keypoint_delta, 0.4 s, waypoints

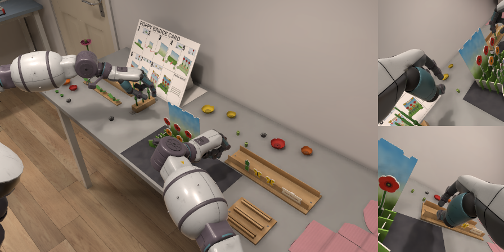R 63 827 832, 36 89 28, 74 -46 50, 0, tips 24 60 149, 29 93 155, 9 55 93. L -212 770 1121, 37 92 7, -91 38 -16, 0, tips 24 -60 149, 30 -96 155, 8 -54 93. Base. Camera 922, -3 64 77, 100 4 0

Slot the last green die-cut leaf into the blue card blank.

R585511484497503497502499503t500500500m500500500 L500501500500500500500500500t500500500i500500500m500500500 B500500500
